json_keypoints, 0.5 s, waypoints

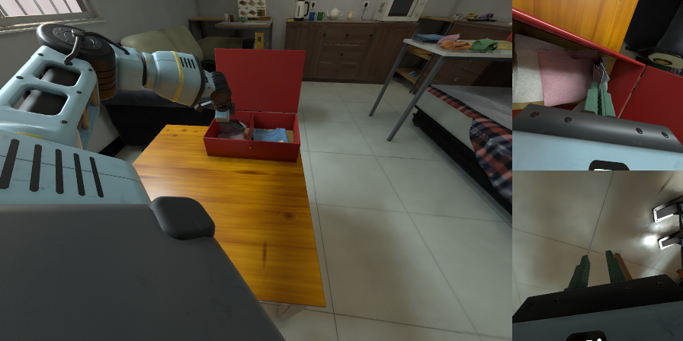R 423 -272 486, 2 6 -100, -96 26 0, 30. L 597 666 642, 30 44 -85, 55 65 53, 3. Base. Head 50 45. Camera 259 62 1016, 46 54 -71, 77 -64 0
{"right": {"points": [420.8, -279.2, 606.1, 447.5, -278.4, 486.5, 399.2, -265.2, 486.2]}, "left": {"points": [561.0, 613.8, 743.8, 603.5, 673.7, 648.2, 590.8, 658.5, 635.9]}, "base": [0.0, 0.0, 0.000], "head": [0.871, 0.784]}

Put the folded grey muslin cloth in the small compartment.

{"right": {"points": [420.8, -279.2, 606.1, 447.5, -278.5, 486.4, 399.3, -265.3, 486.2]}, "left": {"points": [547.0, 599.9, 734.2, 588.8, 658.7, 637.7, 578.0, 645.5, 627.1]}}
